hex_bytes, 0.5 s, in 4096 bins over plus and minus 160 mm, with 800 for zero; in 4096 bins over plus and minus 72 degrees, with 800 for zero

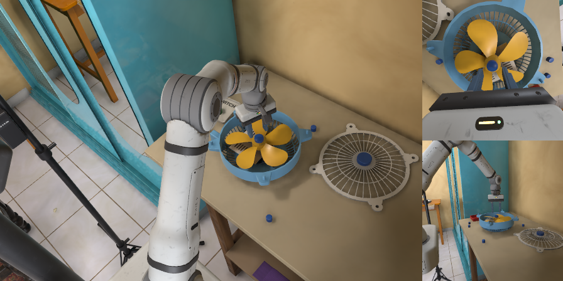R -7 962 780, 0 100 1, -91 0 -41, 42. Camera 1095, -12 78 61, 99 16 0

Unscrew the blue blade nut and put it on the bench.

7FF7F89988008008009E8
